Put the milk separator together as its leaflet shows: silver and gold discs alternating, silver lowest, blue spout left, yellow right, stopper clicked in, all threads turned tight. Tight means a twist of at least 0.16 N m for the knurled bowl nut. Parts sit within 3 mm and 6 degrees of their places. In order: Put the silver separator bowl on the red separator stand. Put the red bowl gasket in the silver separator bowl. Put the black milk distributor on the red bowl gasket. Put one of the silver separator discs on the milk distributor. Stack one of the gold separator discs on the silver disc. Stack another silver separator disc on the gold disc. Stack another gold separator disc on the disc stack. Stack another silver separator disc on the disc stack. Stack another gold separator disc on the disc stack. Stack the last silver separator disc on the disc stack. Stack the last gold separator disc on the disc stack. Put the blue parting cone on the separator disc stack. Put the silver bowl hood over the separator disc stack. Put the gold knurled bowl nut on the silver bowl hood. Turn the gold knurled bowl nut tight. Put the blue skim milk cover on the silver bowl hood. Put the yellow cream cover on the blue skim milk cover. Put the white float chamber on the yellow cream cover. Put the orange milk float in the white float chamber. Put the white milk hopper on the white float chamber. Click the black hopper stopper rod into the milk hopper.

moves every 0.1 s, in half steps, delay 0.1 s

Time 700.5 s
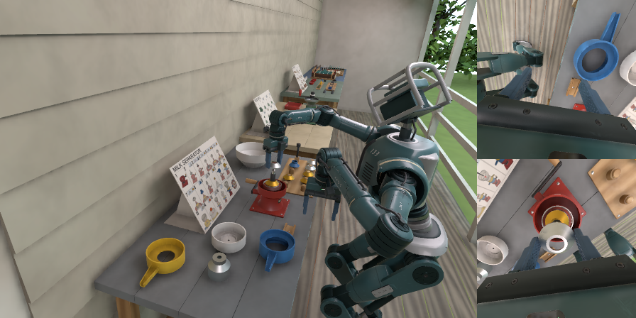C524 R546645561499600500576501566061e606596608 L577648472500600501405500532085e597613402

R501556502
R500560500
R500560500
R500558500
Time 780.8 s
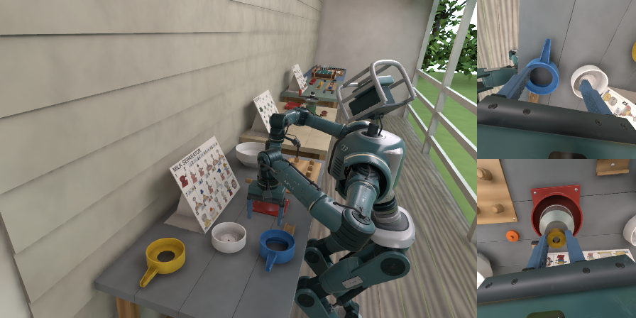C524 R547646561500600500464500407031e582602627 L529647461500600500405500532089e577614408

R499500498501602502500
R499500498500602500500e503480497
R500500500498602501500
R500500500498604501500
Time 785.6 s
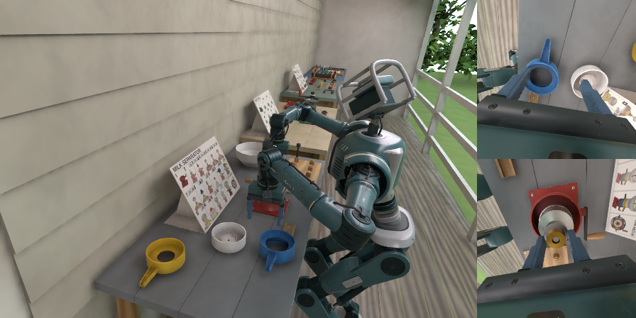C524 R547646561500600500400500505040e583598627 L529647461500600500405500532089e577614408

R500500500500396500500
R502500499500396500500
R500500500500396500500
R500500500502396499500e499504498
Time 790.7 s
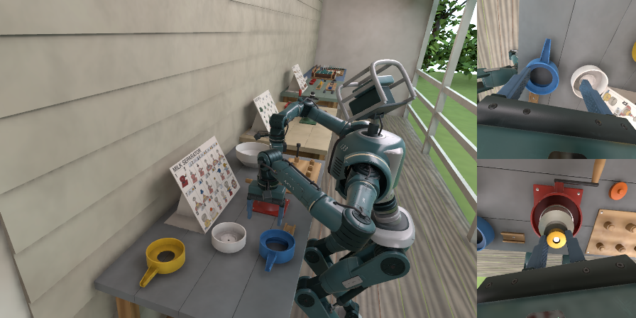C524 R547647561500600500513500599031e585590626 L529647461500600500405500532089e577614408

R498500501501536502500
R498500501500534500500
R500500500500534500500
R500500500500540500500
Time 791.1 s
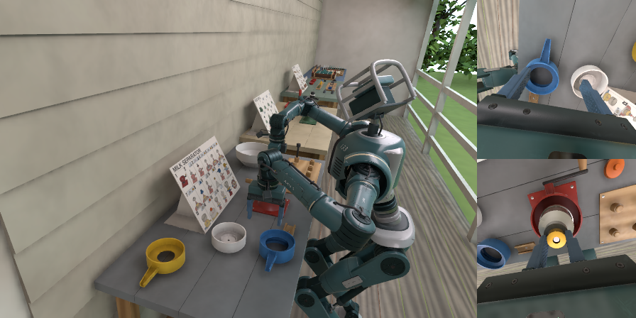C524 R547647561500600500540500592031e586589626 L529647461500600500405500532089e577614408

R500500500500564500500e505482493
R500500500500586500500
R500500500500572500500
R500500500500548500500
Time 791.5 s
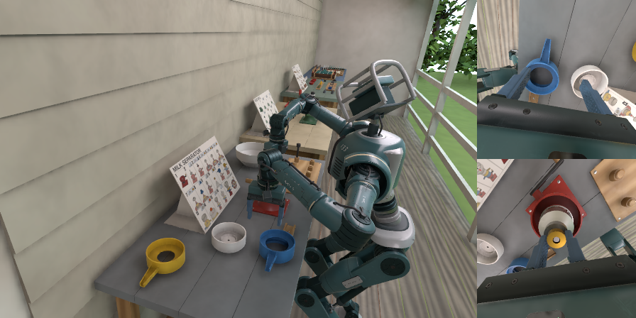C524 R547647561500600500580500560031e587585625 L529647461500600500405500532089e577614408

R500500500500538500500
R500500500500534500500
R500500500500534500500
R498500501500540500500
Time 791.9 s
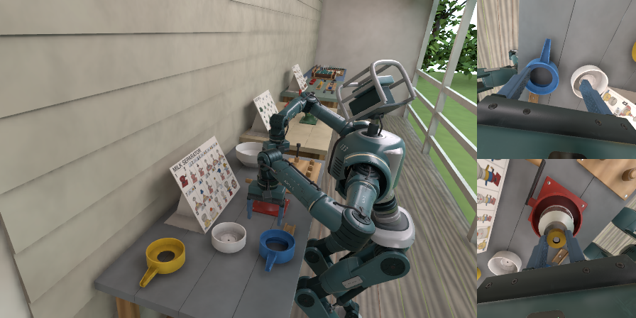C524 R547647561500600500593500536031e587584624 L529647461500600500405500532089e577614408

R498500501500564500500
R500500500500582500500
R500500500500558500500
hold
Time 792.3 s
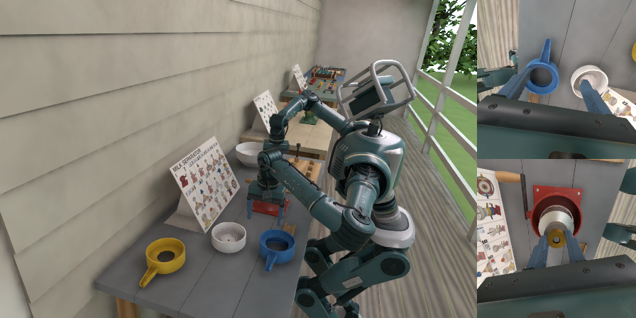C524 R547647561500600500599500489031e588581623 L529647461500600500405500532089e577614408

hold
R500500500500500500500
hold
R500500500500500500510
R500500500500500500509
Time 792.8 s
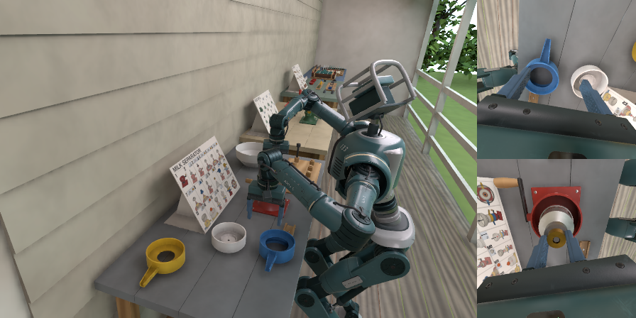C524 R547647561500600500599500488037e588581623 L529647461500600500405500532089e577614408

hold
hold
R500500500500492500500
R500500500500456500500
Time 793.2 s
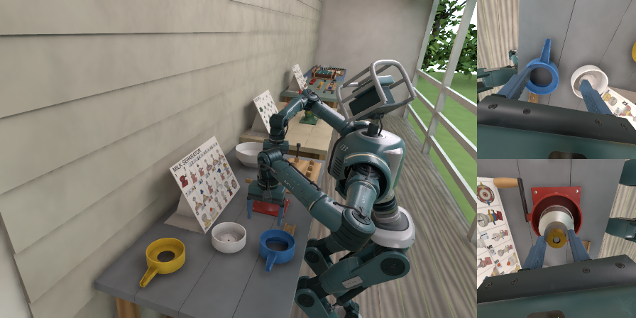C524 R547647561500600500600500491040e588581623 L529647461500600500405500532089e577614408

R500500500500418500500
R500500500500398500500e495518507
R500500500500396500500
R500500500500396500500
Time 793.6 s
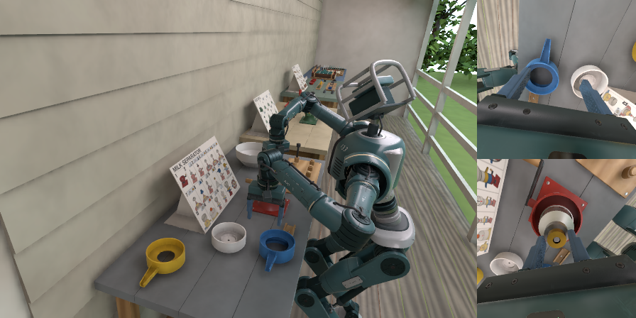C524 R547647561500600500582500557040e587585625 L529647461500600500405500532089e577614408

R500500500500394500500
R498500501500394500500
R500500500500396500500
R500502500500396500500
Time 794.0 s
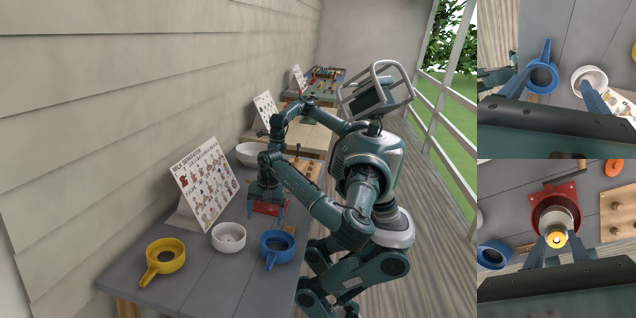C524 R547647561500600500517500599040e585590626 L529647461500600500405500532089e577614408

R500500500500394500500
R500500500500396500500e496512501
R500500500500396500500
R500500500500394500500
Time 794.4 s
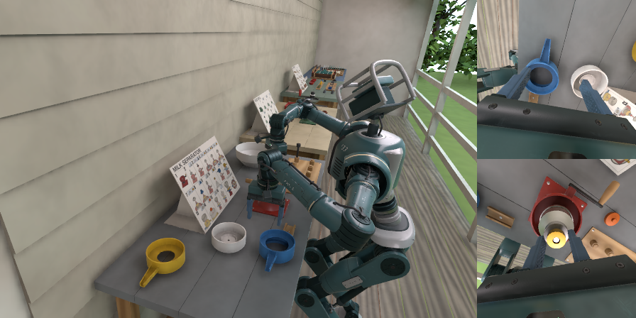C524 R547647561500600500441500581040e584594627 L529647461500600500405500532089e577614408

R500500500500394500500
R500502500502396499500
R500500500502396499500
R500500500500396500500
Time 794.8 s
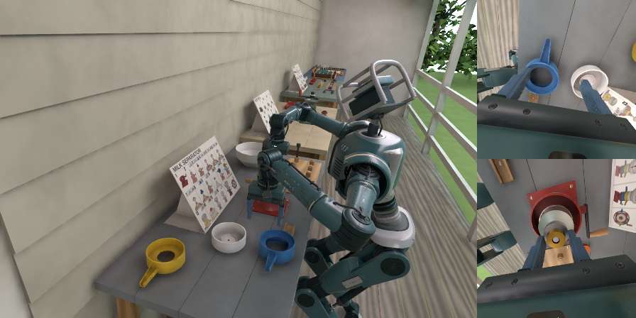C524 R547647561500600500401500515040e583598627 L529647461500600500405500532089e577614408

R500500500500396500500
R500502500500394500500
R500500500500394500500e497510500
R500500500500396500500
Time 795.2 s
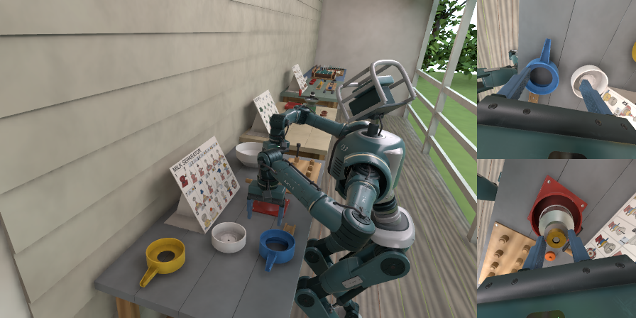C524 R547647561500600500420499439040e582601627 L529647461500600500405500532089e577614408

R500500500502396499500 L500500500
R500500500502396499500
R500500500500394500500
R500500500500394500500
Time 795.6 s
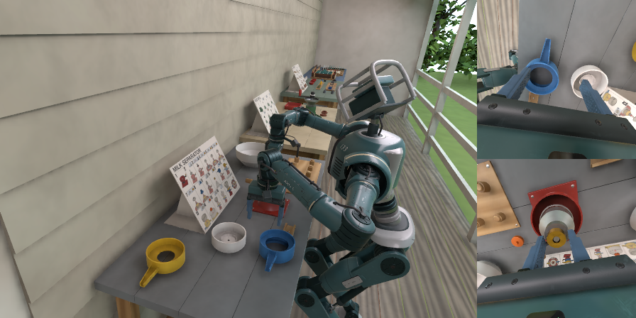C524 R547647561500600500488500401040e582604627 L529647461500600500405500532089e577614408

R500500500502396499500
R502500499502396499500
R500500500500402500500e500502500
R500500500500440500500
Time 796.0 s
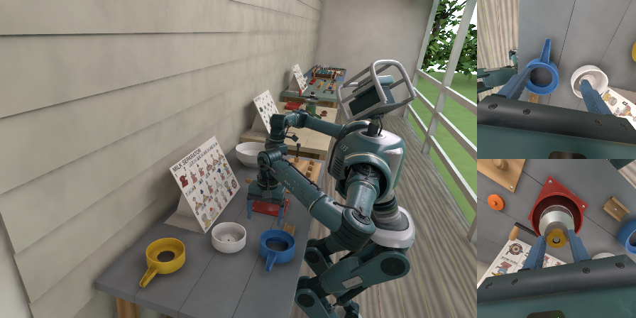C524 R547647561500600500561500421040e581606627 L529647461500600500405500532089e577614408

R500500500500480500500
hold
R500500500500500500484
hold
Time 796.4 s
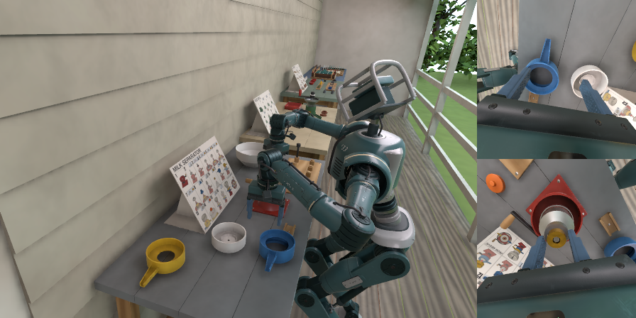C524 R547647561500600500568500426038e581606627 L529647461500600500405500532089e577614408

hold
hold
hold
R500500500500500500493
hold
R500500500500500500504
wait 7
R500500500500544500500
R500500500500588500500
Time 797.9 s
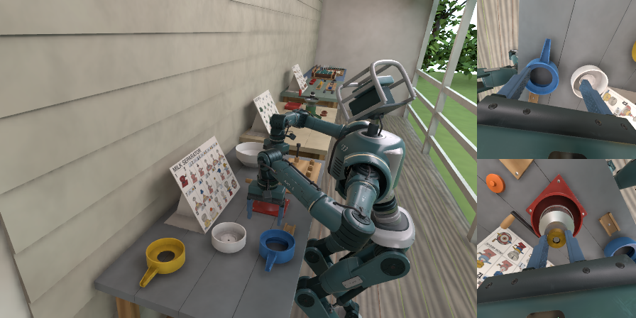C524 R547647561500600500565500424031e581605627 L529647461500600500405500532089e577614408

R500500500500604500500
R500500500500600500500
R500500500500576500500
R500500500500550500500
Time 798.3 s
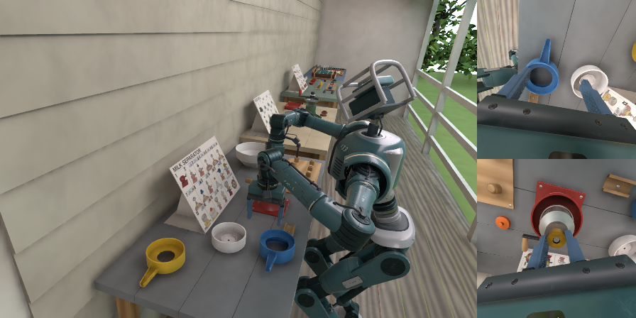C524 R547647561500600500497500400031e582604627 L529647461500600500405500532089e577614408

R500500500500536500500
R500500500500534500500
R500500500500534500500
R500500500500540500500
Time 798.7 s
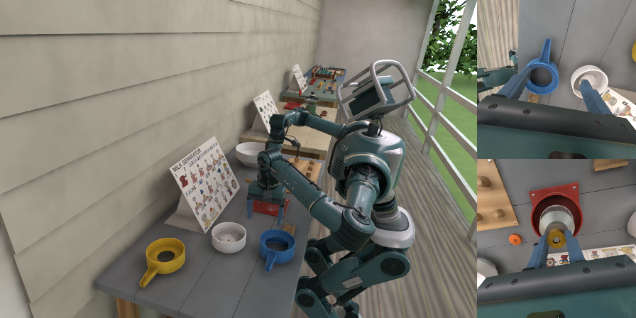C524 R547647561500600500468500405031e582603627 L529647461500600500405500532089e577614408

R500500500498564501500
R500500500498590501500e504484502
R500500500501602502500
R500500500501600502500
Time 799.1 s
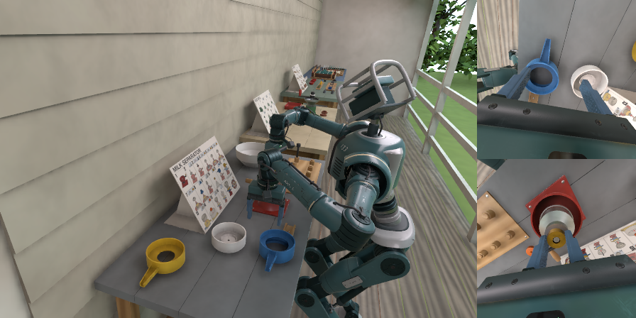C524 R547647561500600500423500436031e582600627 L529647461500600500405500532089e577614408

R500500500498576501500
R500500500498550501500
R499500498500536500500
R499500498500534500500
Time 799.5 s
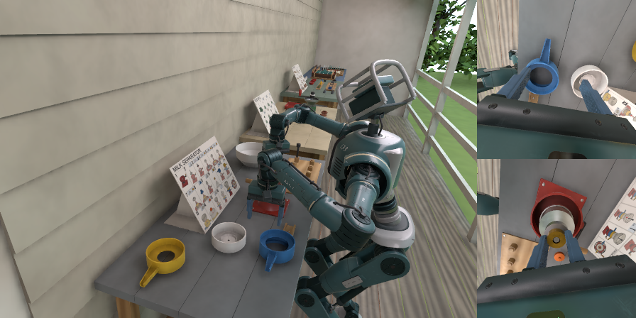C524 R547647561500600500402500482031e583599627 L529647461500600500405500532089e577614408

R500500500501534502500
R500500500500540503500
R498500501498564501500
R498500501500584500500
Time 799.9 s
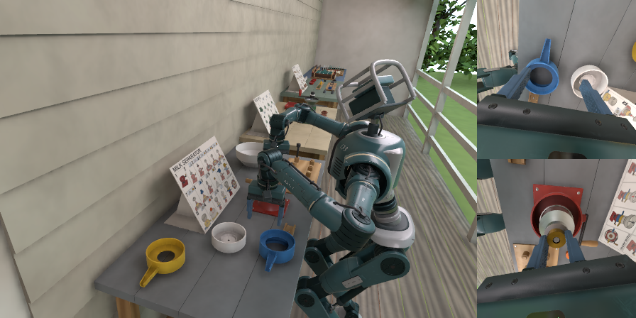C524 R547647561500600500402500521031e583598627 L529647461500600500405500532089e577614408

R499500498501572502500
R500500500501550502500e504486499
R498500501500538503500
R498500501500534503500
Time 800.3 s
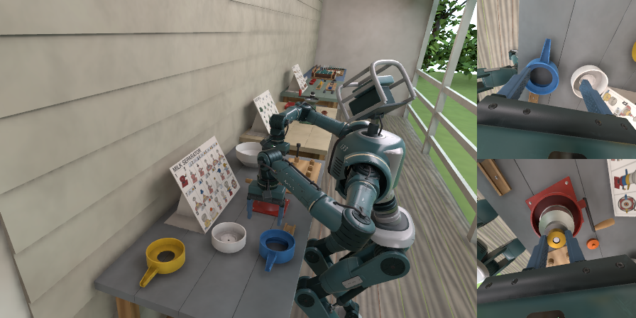C524 R547647561500600500418500558031e584596627 L529647461500600500405500532089e577614408

R498500501501534502500
R498500501501540502500
R500500500501564502500
R500500500501590502500
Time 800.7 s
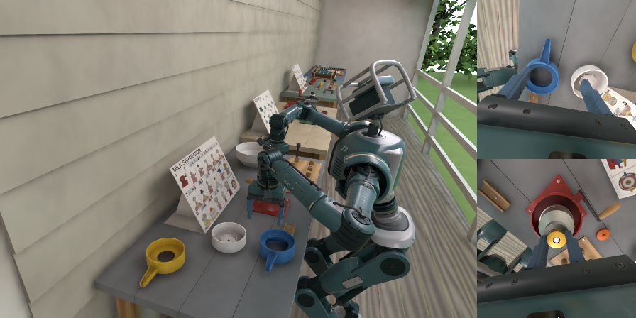C524 R547647561500600500440500580031e584594627 L529647461500600500405500532089e577614408

R498500501501602502500
R498500501500600500500e506476495
R498500501500576500500
R500500500501548502500
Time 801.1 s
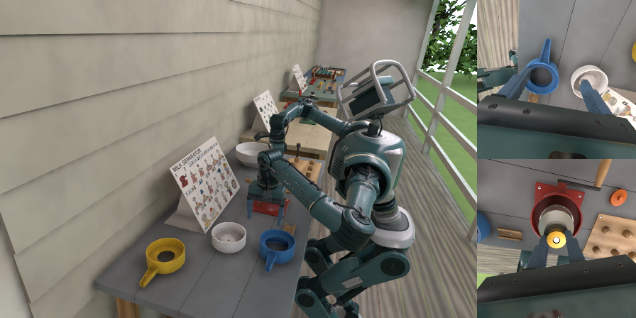C524 R547647561500600499508501600031e585590626 L529647461500600500405500532089e577614408

R500500500501536502500
R500500500501534502500
R498500501500536500500
R498500501500540500500
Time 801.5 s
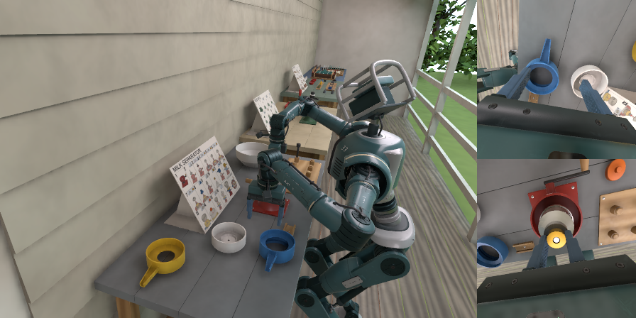C524 R547647561500600500536500593031e586589626 L529647461500600500405500532089e577614408

R500500500500564500500
R500500500501590502500
R500500500500602500500
R498500501500604500500
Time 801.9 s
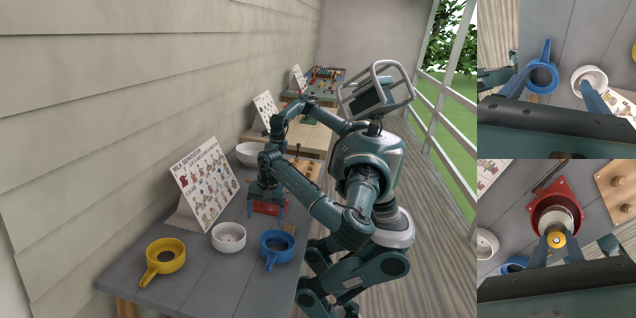C524 R547647561500600500580500561031e587585625 L529647461500600500405500532089e577614408

R500500500500604500500
R500500500500598500500
R500500500500562500500
hold
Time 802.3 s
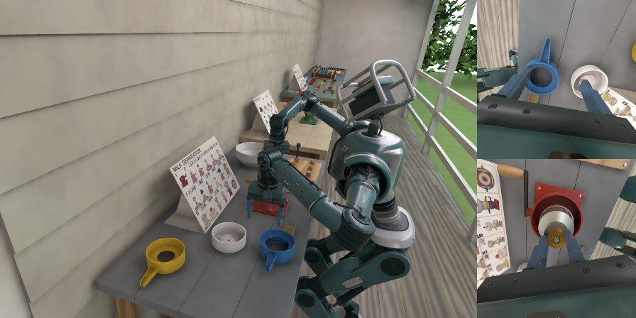C524 R547647561500600500600500492031e588581623 L529647461500600500405500532089e577614408

hold
hold
R500500500500500500510
hold
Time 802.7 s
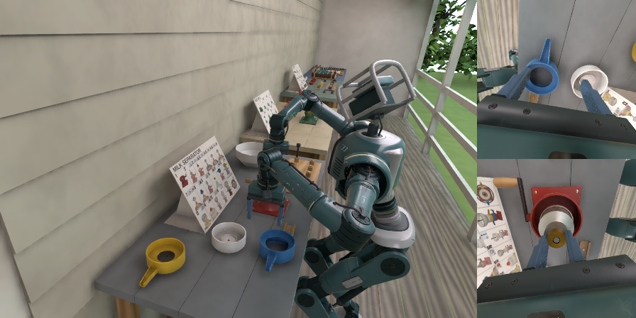C524 R547647561500600500599500488031e588581623 L529647461500600500405500532089e577614408

hold
hold
R500500500500476500500
R500500500500434500500
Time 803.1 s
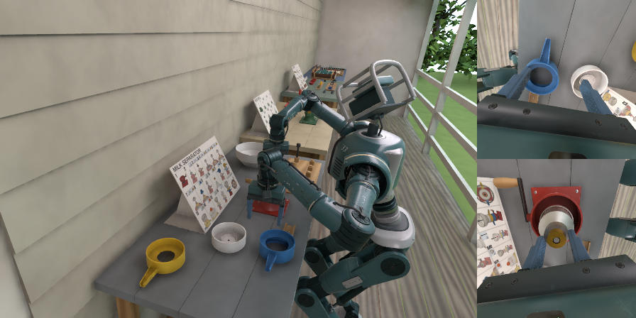C524 R547647561500600500600500491041e588582624 L529647461500600500405500532089e577614408

R500500500500404500500
R498500501500396500500e494516505
R500500500500396500500
R500500500500396500500
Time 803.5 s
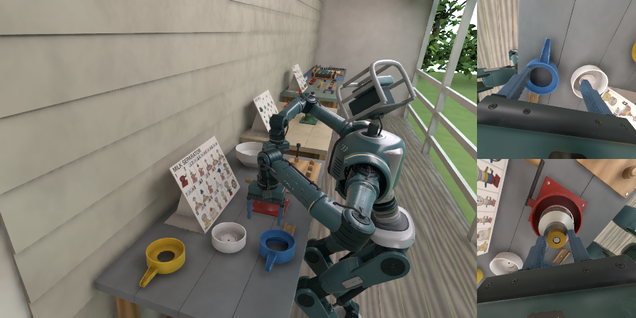C524 R547647561500600500582500557041e586586625 L529647461500600500405500532089e577614408

R500500500500394500500
R500500500500394500500
R500500500500396500500
R500500500500396500500
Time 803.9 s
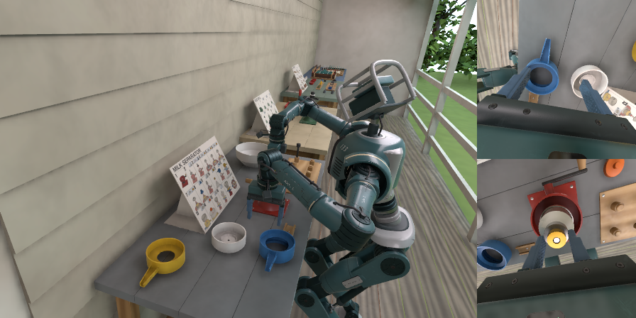C524 R547647561500600500516500599041e585591626 L529647461500600500405500532089e577614408

R500500500500394500500
R500502500500394500500
R500502500500396500500
R500500500500396500500e497510500
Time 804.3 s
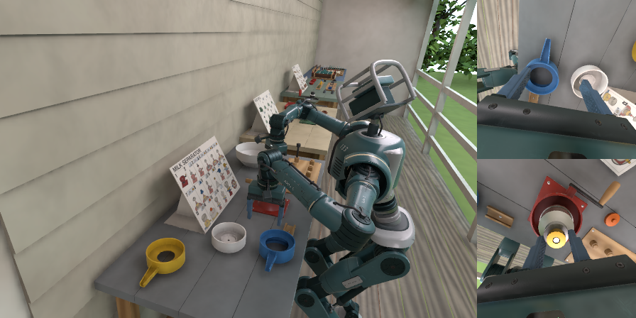C524 R547647561500600499441500581041e584596627 L529647461500600500405500532089e577614408

R500500500500394500500
R500500500500394500500
R500500500500396500500
R500500500502396499500
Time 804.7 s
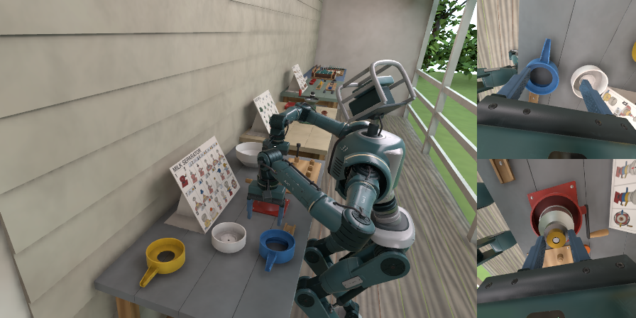C524 R547647561500600499401500514041e583599627 L529647461500600500405500532089e577614408

R500500500500394500500
R500500500500394500500
R500500500500396500500
R500502500502396499500e496504495
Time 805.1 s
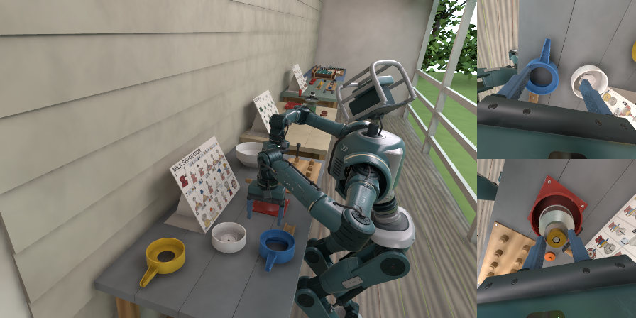C524 R547647561500600500421500439041e582602627 L529647461500600500405500532089e577614408

R500500500502394499500
R500498500500394500500
R500500500500396500500
R500502500500396500500
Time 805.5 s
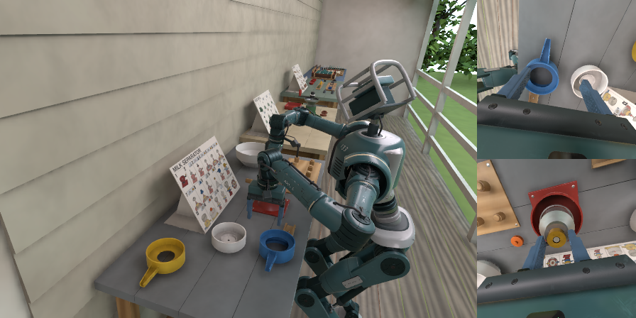C524 R547647561500600500488500401041e582604627 L529647461500600500405500532089e577614408

R500500500500394500500
R500500500502394499500
R500500500502418499500
R500500500500462500500
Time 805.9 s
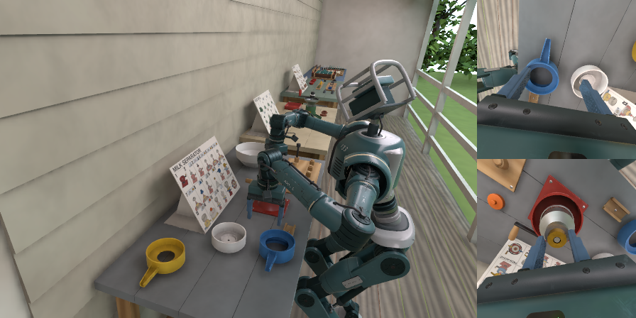C524 R547647561500600500566500425041e581606627 L529647461500600500405500532089e577614408

R500500500
R500500500500500500500
R500500500500500500483
hold
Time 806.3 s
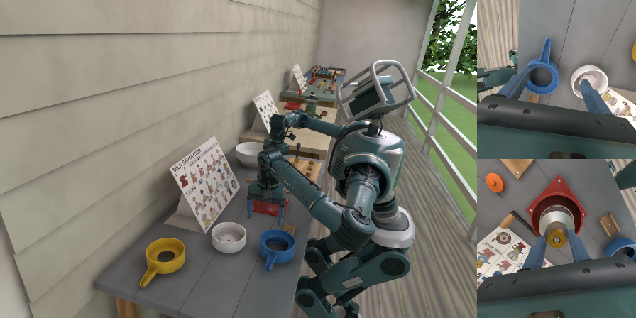C524 R547647561500600500569500427040e581607627 L529647461500600500405500532089e577614408

hold
hold
hold
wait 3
R500500500500544500500
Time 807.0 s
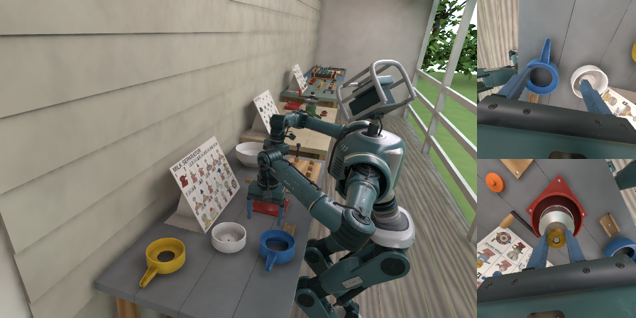C524 R547647561500600500569500427031e581607627 L529647461500600500405500532089e577614408

R500500500500588500500
R500500500500604500500
R500500500500606500500e503484500
R500500500500606500500
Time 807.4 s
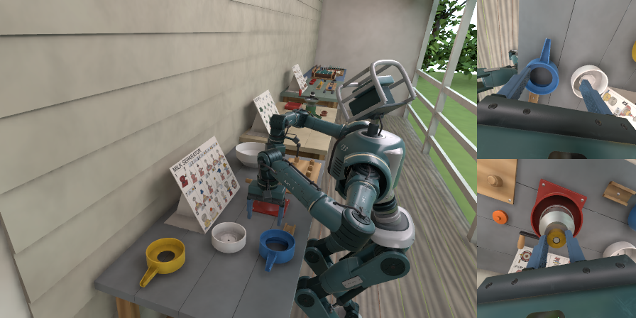C524 R547647561500600500503500400031e582604627 L529647461500600500405500532089e577614408

R500500500498604501500
R500500500498604501500
R500500500500606500500
R500500500500606500500
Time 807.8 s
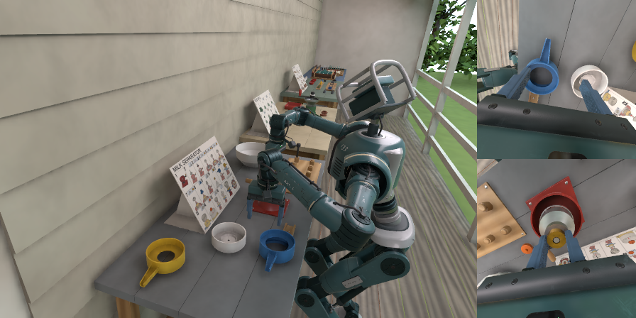C524 R547647561500600500431500428031e582602627 L529647461500600500405500532089e577614408

R500500500501606502500
R500500500501604502500e506478500
R500500500500604503500
R498500501500606503500
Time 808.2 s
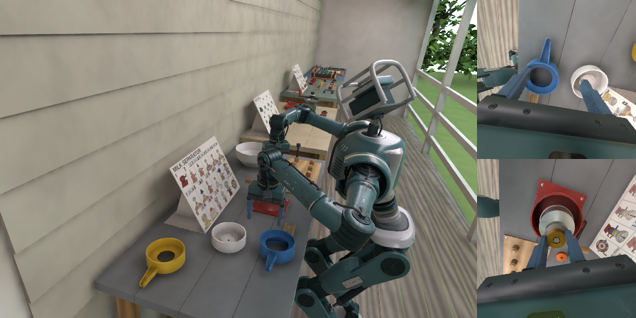C524 R547647561500600500400500499031e583598627 L529647461500600500405500532089e577614408

R498500501498606501500
R497500500500606500500
R500500500501604502500
R500500500501604502500
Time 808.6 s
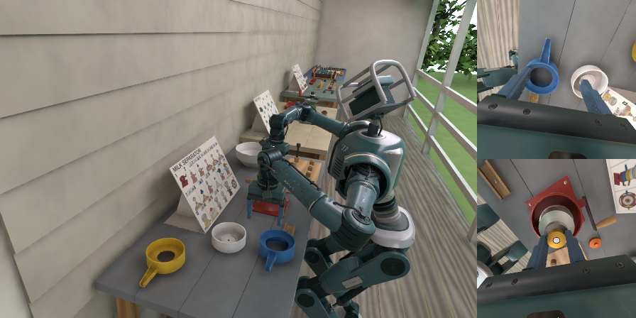C524 R547647561500600500430500571031e584596627 L529647461500600500405500532089e577614408

R498500501501606502500
R498500501501606502500
R500500500501606502500e506476495
R500500500501604502500
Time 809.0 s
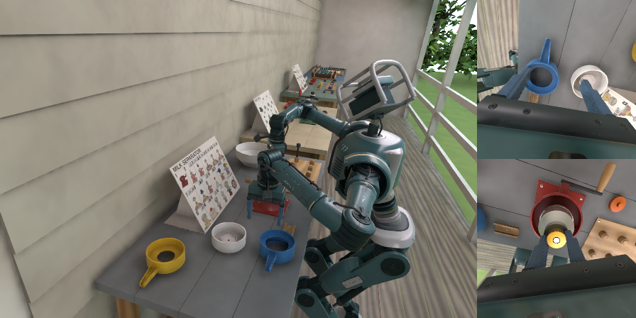C524 R547647561500600500502500600031e585592626 L529647461500600500405500532089e577614408

R500500500500604500500
R498500501500606500500
R498500501500606500500
R500500500500604500500
